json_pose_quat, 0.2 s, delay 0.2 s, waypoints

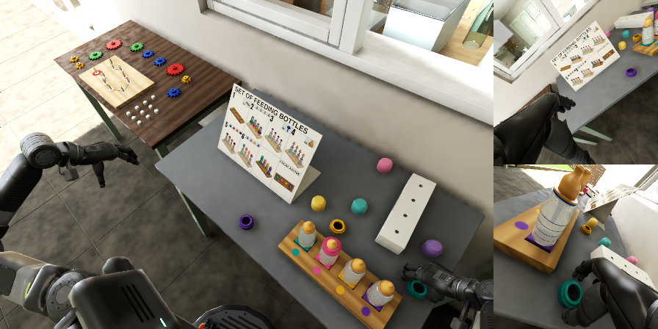R 464 -487 26, 0 0 -100, 44 90 0, 62, tips 15 8 124, 24 85 125, 6 85 125, -10 40 66, -21 39 59. L 330 432 293, 0 -1 -100, -94 34 0, 96, tips 15 12 123, 21 -106 124, 4 -106 125, -13 -107 122, -28 -104 102. Base. Camera 97 -199 974, 49 33 -81, 45 -89 -10
{"right": {"position": [0.464, -0.487, 0.026], "rotation": [0.003, -0.226, -0.974, -0.002], "gripper": 0.062, "thumb": [0.015, 0.008, 0.124], "index": [0.024, 0.085, 0.125], "middle": [0.006, 0.085, 0.125], "ring": [-0.010, 0.040, 0.066], "little": [-0.021, 0.039, 0.059]}, "left": {"position": [0.330, 0.432, 0.293], "rotation": [0.001, 0.575, -0.818, 0.003], "gripper": 0.096, "thumb": [0.015, 0.012, 0.123], "index": [0.021, -0.106, 0.124], "middle": [0.004, -0.106, 0.125], "ring": [-0.013, -0.107, 0.122], "little": [-0.028, -0.104, 0.102]}, "base": [0.000, 0.000, 0.000]}

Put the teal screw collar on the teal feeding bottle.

{"right": {"position": [0.464, -0.487, 0.017], "rotation": [0.000, -0.227, -0.974, -0.001], "gripper": 0.048, "thumb": [0.015, 0.014, 0.124], "index": [0.024, 0.076, 0.125], "middle": [0.006, 0.076, 0.125], "little": [-0.021, 0.039, 0.058]}, "left": {"position": [0.329, 0.432, 0.293], "rotation": [0.000, 0.578, -0.816, 0.002]}, "base": [0.000, 0.000, 0.001]}
